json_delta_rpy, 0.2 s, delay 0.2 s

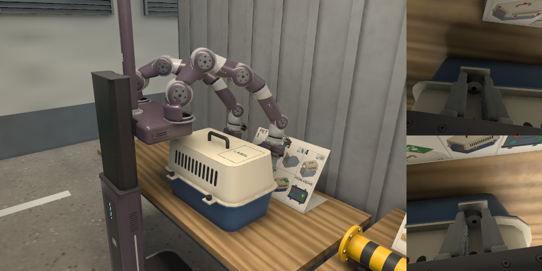R 393 -399 169, -21 0 -98, 8 -100 -2, 24. L 387 -139 165, -20 1 -98, -8 -100 1, 24. Base. Camera -601 -1227 780, 57 75 -33, 80 -61 0

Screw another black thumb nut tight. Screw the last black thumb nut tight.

{"right": {"position": {"x": 0.0, "y": 0.0, "z": -0.4}, "rotation": {"roll": -0.1, "pitch": 0.0, "yaw": -0.5}, "grip": 0.16}, "left": {"position": {"x": -0.1, "y": -0.1, "z": -0.4}, "rotation": {"roll": 0.2, "pitch": -0.2, "yaw": -0.5}, "grip": 0.17}}
